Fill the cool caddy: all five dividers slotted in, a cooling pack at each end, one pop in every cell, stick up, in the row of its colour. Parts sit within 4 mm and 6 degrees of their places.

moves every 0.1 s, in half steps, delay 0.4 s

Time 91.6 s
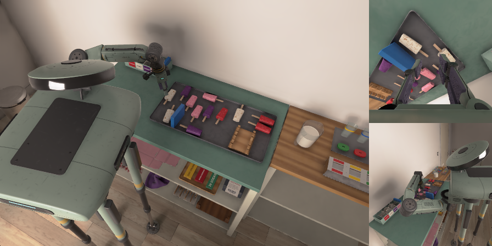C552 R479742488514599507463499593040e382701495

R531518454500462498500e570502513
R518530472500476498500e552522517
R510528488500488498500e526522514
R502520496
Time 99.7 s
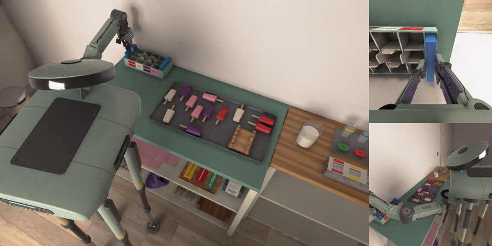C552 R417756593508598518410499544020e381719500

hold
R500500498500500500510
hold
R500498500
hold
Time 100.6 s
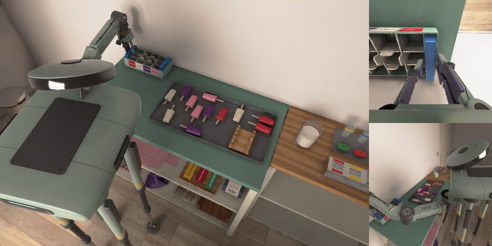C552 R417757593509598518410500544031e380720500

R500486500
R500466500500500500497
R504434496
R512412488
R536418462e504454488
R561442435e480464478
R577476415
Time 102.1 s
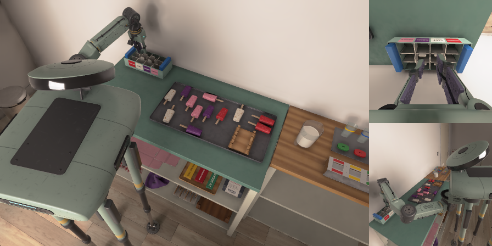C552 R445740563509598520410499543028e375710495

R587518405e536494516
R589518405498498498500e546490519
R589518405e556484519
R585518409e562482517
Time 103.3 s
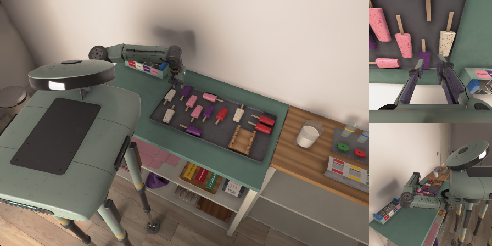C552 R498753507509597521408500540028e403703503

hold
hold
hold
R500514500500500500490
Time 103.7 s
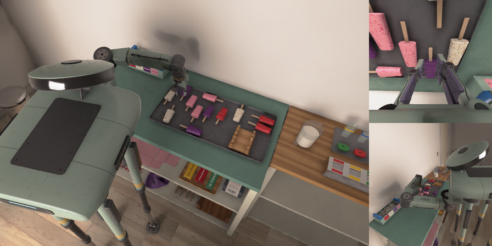C552 R500762504509597521408500540028e405707505

R500528500
R500540500e500512504
R498542500
R498534500
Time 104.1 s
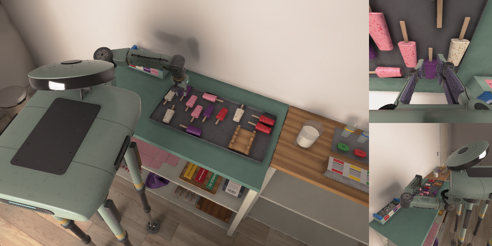C552 R500762504509597520409500540028e405707505

R500522500
hold
R500502500
hold
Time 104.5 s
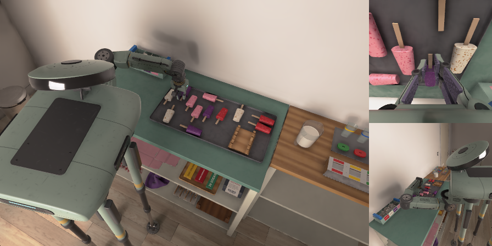C552 R500771504509597520409500540018e405710506

R500500500500500500489
hold
hold
hold
hold
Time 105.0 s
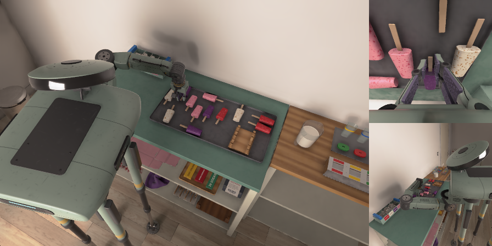C552 R500773504509597520409500540018e405711506

hold
hold
hold
R500486502
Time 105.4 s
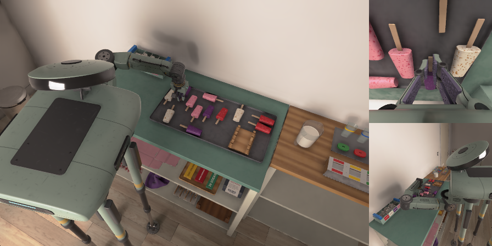C552 R500773504509597520409500540009e405711506

R498468504500504500500
R494442510498514502500
R488428518496528504500e480484492
R480428532492544506500e476494494
R475440542490558508500e478506498
R473458546490562508500e486510500
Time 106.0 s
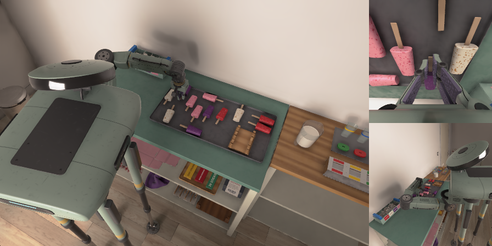C552 R500768504509598520410500543009e404710505

R473468546492564510500
R473474546494564512500
R473478546494564514500
R471480548496564518500e518480498
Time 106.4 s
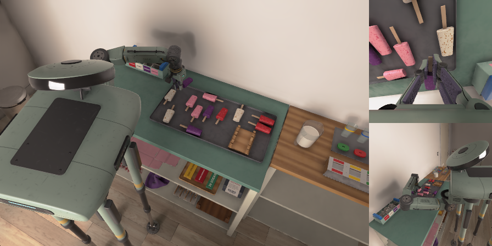C552 R496755510510599512426500567009e400709505

R471478546498564520500e520456490
R471476546500562522500e526468494
R469476548502562524500e530480498
R469478550504562524500e528482498
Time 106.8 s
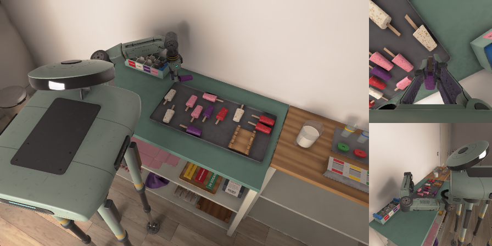C552 R489748522504600500470501595009e402710505

R471476550506562524500e522478494
R471474548512560524500
R471474550514560526500
R471474552518560524500
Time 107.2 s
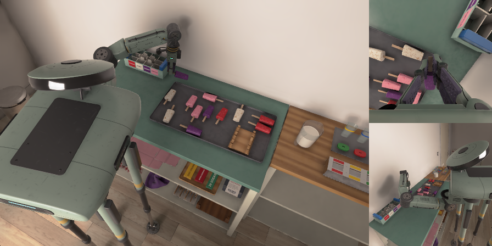C552 R483743532487599502516500599009e407705504

R471474552520560522500e480474486
R471474552524558522500e466472482
R471472552526558520500e456482483
R473472552528556516500e444498487
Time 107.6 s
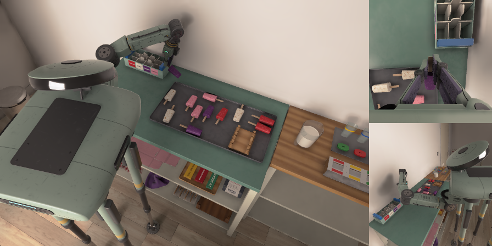C552 R477739541475596515552500586009e409702503

R473472552530556514500
R471472554534556512500
R471470554536556510500e410528481
R473470554538552504500e408564489
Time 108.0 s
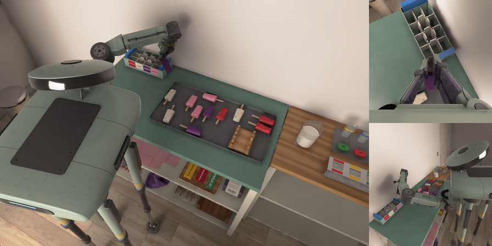C552 R471733552472586542583500556009e403697500

R473472558540550500500e402574481
R471476558542550499500
R471480556542550495500
R473498552540546490500
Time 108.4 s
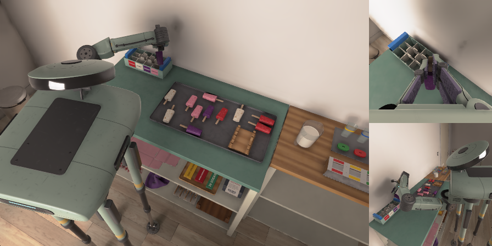C552 R465727564488570570599500517009e387699496

R473520548536544488500
R484540532524530490500
R490550516514516494500
R500544506
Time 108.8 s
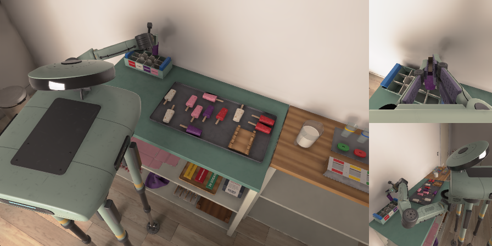C552 R458721577522542588597500476009e362721488

R500528502
R502512500
hold
hold
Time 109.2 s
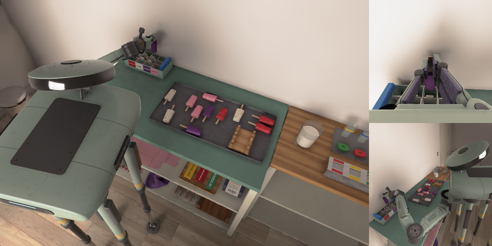C552 R455728583540527588591501459009e356734484

hold
R500510500
R500522500500500498500
R500540498
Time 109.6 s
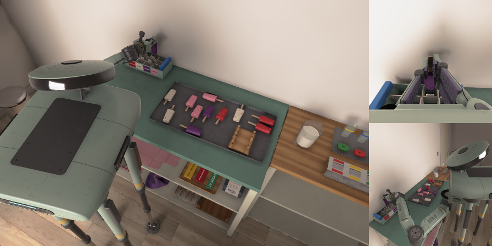C552 R455732583540527588591500458009e355737484

R500552498
R500558500500502500500
R500556500
R500548500
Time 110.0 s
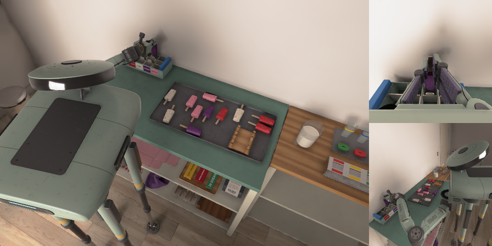C552 R455735583540527588591500458009e355739484

R500536500
R498526500
R498516500
R500506500
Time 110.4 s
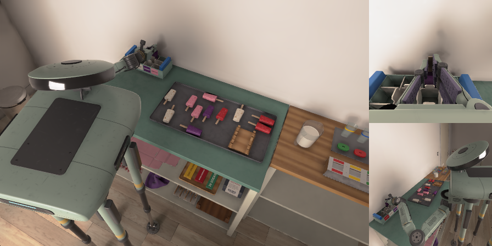C552 R455748583541526587591500457009e355749482

hold
hold
hold
R500500500500500500512
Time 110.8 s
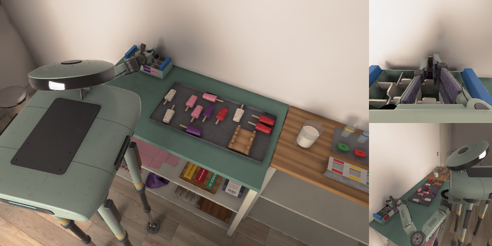C552 R455752583541526587591500458009e355752482

hold
hold
hold
hold
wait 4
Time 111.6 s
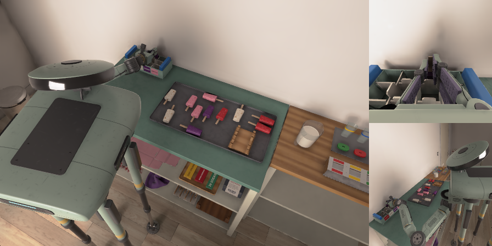C552 R455752583541527587591500458010e355752482

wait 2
R496492490
R494482478498500500507
R497474454490498504500
R503474430482498510500
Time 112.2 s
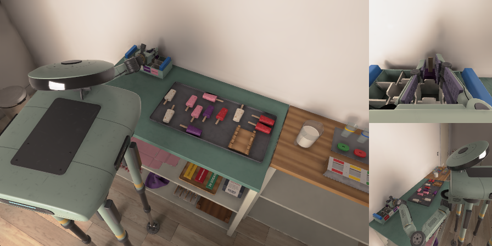C552 R455752583541527587591500458021e355752482

R515484408470498516500
R529496394458498519500
R541506389452498521500
R545512383448498523500
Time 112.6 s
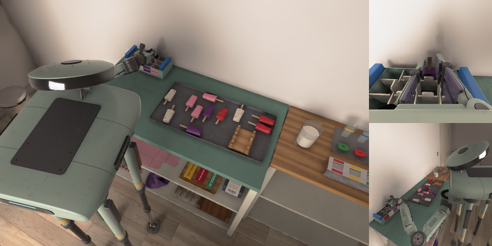C552 R455749578540530587591499458025e353748480

R545516385446498523500
R549516383444498523500
R547514387446496523500
R547514387446496523500
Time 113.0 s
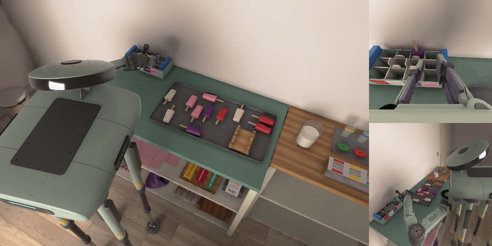C552 R460747556534556576592500460028e354728482

R547514387446498523500e589462543
R547512385446498521500e592472539
R547512385446498521500e592486537
R547514385446498521500e594498535
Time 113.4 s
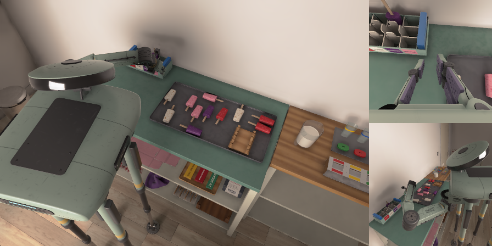C552 R470750532520585548592499462028e369713491

R543516399450496519500e584508531
R537520412458496515500e570516525
R525526440472498510500
R514532464482500506500
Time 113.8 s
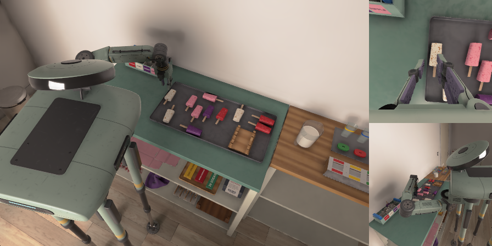C552 R479753508505599512593500464028e387707500

R506530484
R502520496
R500510500
hold
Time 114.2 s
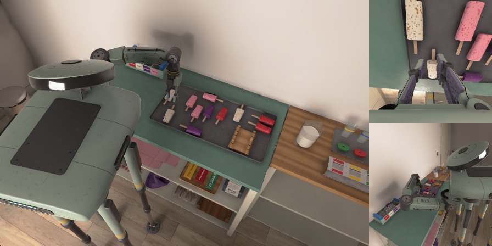C552 R487758488493598481594500466028e403711506

hold
hold
R500514500498500500490
R502528500e500508502
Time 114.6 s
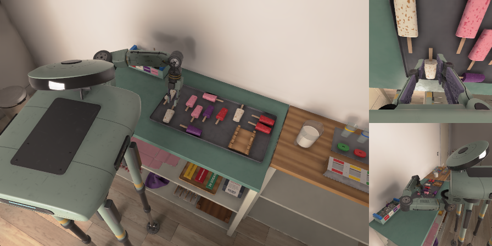C552 R488762487492598479594500466028e403713506

R502540500
R500542498
R500536500
R500522500
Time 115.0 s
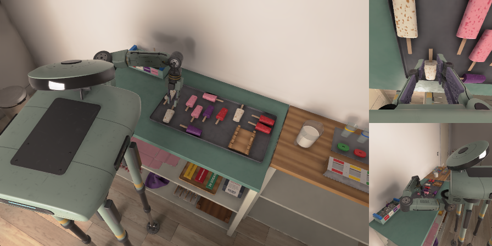C552 R488765487492597478594500466024e403714507

R500510500
hold
hold
R500500500500500500489
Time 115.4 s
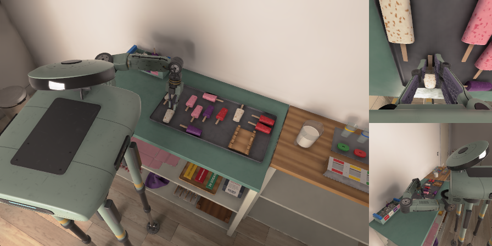C552 R488772487492597478594500466018e403718507

hold
hold
hold
hold
hold
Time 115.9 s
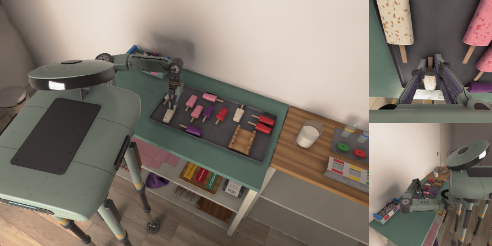C552 R488773487492597478594500466018e402718507

R500500500500500500497
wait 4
R500486500
R498468504502500500500
R492444522508500498500e488464490
R481428542516500494500e472452482
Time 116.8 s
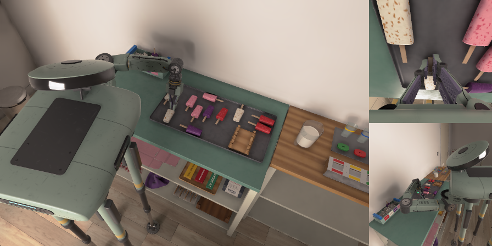C552 R488773487492597478594500466009e403718507

R469426568526502490500e452456475
R461432592536502486500e434462469
R457444601540502484500e426474467
R453454605542502485500e426488467
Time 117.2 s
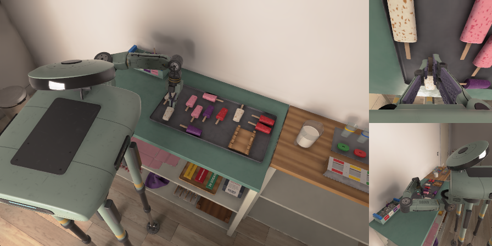C552 R487766489493598481594500466009e402715506

R451460613546502483500e422500465
R451464613546502483500e422512465
R451464615546504483500e424518463
R451466613546504483500e426528463
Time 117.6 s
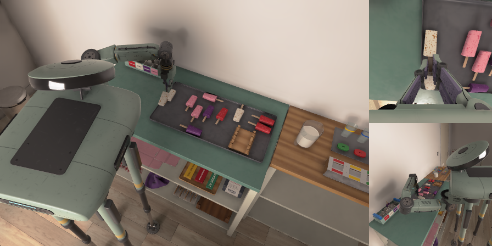C552 R478750510504600509593500464009e385706499

R451466613546502481500e432540465
R451464615546502481500e434546465
R451466615546502481500
R451466613546502481500
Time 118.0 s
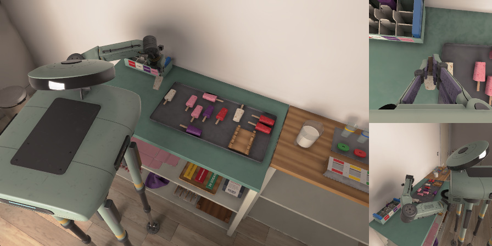C552 R469743531515592537593500462009e373709493

R451466613546502479500
R451466609546504479500
R453470605544504481500
R457480595540502482500
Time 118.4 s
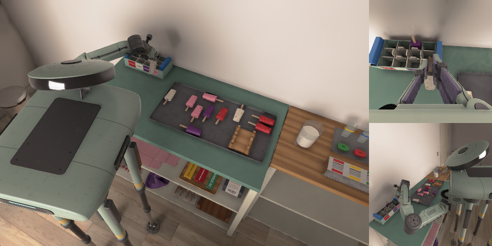C552 R458736555527572564592500461009e360717486

R471500568528502486500
R483520544518502490500e500552496
R494524522510500494500e502536498
R500522506e498522496
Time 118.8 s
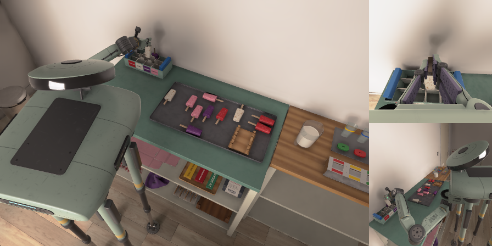C552 R447728579537543582591500459009e353733482

hold
hold
R500500500
hold
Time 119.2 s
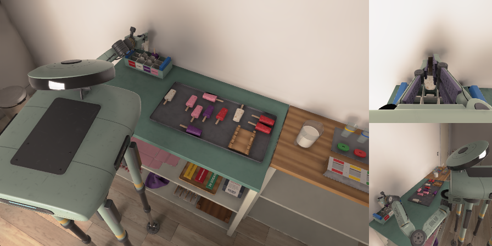C552 R442730589540527587591500458009e353744481

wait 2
R500510500
R500522500
R500540498
R500552498
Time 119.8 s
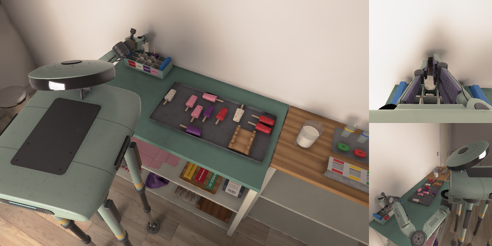C552 R443732589540527588591500458009e352745480

R500558498
R502556500
R502548500
R500538500
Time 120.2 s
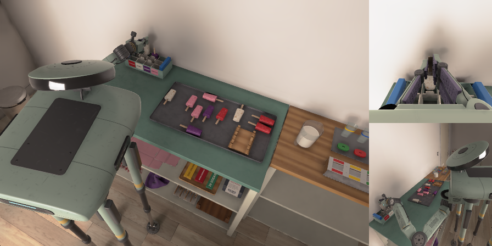C552 R443738589540527588591500458009e352748480

R500522500
R500514500
R500508500
hold
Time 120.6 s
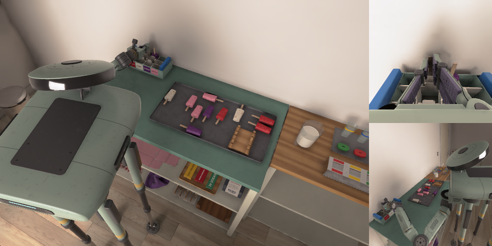C552 R443749589540527588591500458009e353757478

hold
hold
R500500500500502500512
hold
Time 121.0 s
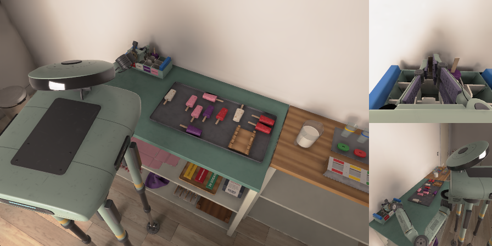C552 R443752589540527588591500458009e353759477

R498500500500500500500
hold
hold
hold
R496490488
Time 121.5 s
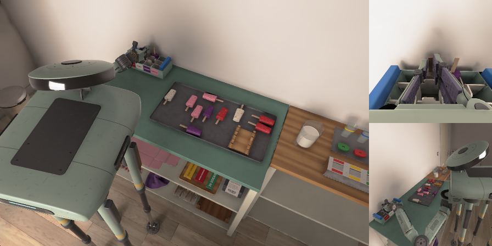C552 R443752589541527587590500457016e353759477

R494480474496498500507
R499474452488490504500
R513474432476482510500
R529484416462474514500
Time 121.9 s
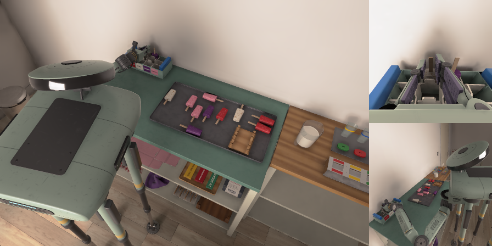C552 R443751588541527587591500458021e352759476

R541496409452466515500
R549504409448462513500
R553508409446460509500
R553510413446456505500
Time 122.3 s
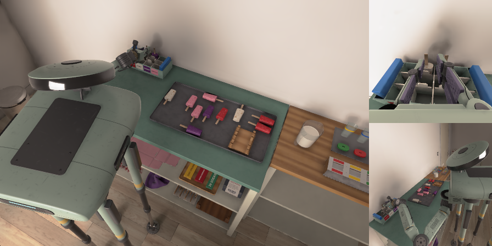C552 R443747577531539587594499466028e351753477

R553510415450454503500e599414557
R551508417454452497500e590400535
R551506415456448493500e582394519
R549508419460446490500e570410507
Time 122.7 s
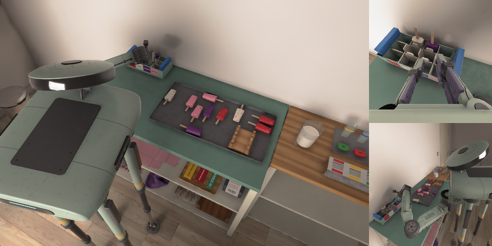C552 R454748558505570571600498494028e364734492

R549508423464444488500e564446509
R551508423468444484500e554468509
R553506423470442482500e542474505
R549506425476440480500e526484502
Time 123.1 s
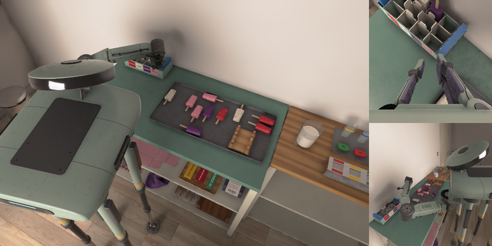C552 R466750538486591539594499535028e386710500

R551506425480438478500e520500506
R551506427482438478500e512506506
R549506429486440480500e508510506
R547506431490438480500e506514506
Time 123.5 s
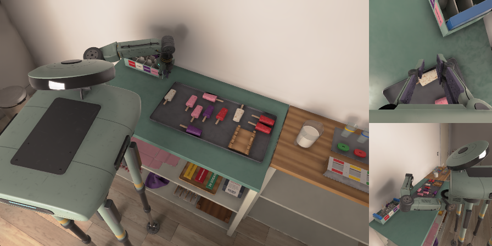C552 R475751524486598516575500567028e394705501

R547506431492436480500e506508504
R547506433496436482500e506490498
R547506433498436484500e516494502
R545504435500436486500e524502506
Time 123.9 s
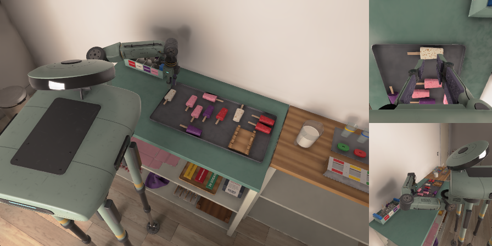C552 R485752508497600502538499593028e398705502

R545504435500434488500e536508510
R543504439502434490500e548506511
R543504437502432490500e562508511
R543504439504434492500e568494505
